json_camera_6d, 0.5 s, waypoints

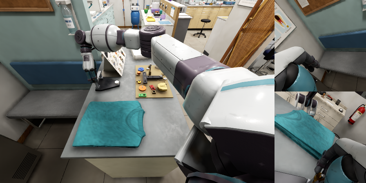R -295 -92 729, 1 70 72, 9 71 -70, 17, tips 21 40 153, 34 77 154, 9 79 154. L -561 -77 216, 0 70 72, 73 49 -48, 119, tips 22 14 152, 30 -130 154, 6 -130 154. Base. Head -47 45. Camera 567, 0 -70 -71
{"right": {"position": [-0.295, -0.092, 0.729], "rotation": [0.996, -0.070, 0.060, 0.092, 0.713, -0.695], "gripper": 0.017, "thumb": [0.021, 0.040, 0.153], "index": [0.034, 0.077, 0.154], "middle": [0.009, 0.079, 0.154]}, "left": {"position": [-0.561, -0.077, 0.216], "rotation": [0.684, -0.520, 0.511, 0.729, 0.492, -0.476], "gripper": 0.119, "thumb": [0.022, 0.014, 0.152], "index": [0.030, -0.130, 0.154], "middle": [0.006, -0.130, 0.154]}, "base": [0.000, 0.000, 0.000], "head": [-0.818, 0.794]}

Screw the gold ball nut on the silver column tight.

{"right": {"position": [-0.294, -0.092, 0.729], "rotation": [0.787, 0.435, -0.438, -0.617, 0.567, -0.546], "gripper": 0.002, "thumb": [0.023, 0.057, 0.148], "index": [0.033, 0.069, 0.152], "middle": [0.009, 0.070, 0.151]}, "left": {"position": [-0.561, -0.077, 0.216], "rotation": [0.684, -0.520, 0.511, 0.729, 0.492, -0.476], "gripper": 0.119, "thumb": [0.022, 0.014, 0.152], "index": [0.030, -0.130, 0.154], "middle": [0.006, -0.130, 0.154]}, "base": [0.000, 0.000, 0.000], "head": [-0.817, 0.793]}
